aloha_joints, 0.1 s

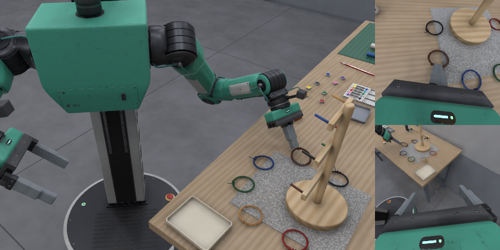R joints 59 25 -32 110 -94 87 -30, 562 -31 1110, 12 78 -62, 98 2 21, 110. L joints -36 19 65 138 -130 83 3, 267 594 887, 60 28 -75, 43 -90 0, 0. Torso joints 591. Camera 1062 173 1611, -79 8 -61, 11 99 0
[-0.627, 0.340, 1.130, 2.416, -2.272, 1.452, 0.044, 0.00, 1.027, 0.440, -0.564, 1.913, -1.641, 1.514, -0.520, 1.00, 0.591]

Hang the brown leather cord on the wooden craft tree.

[-0.616, 0.423, 1.197, 2.431, -2.207, 1.534, 0.100, 0.00, 1.027, 0.440, -0.564, 1.913, -1.641, 1.514, -0.520, 1.00, 0.591]
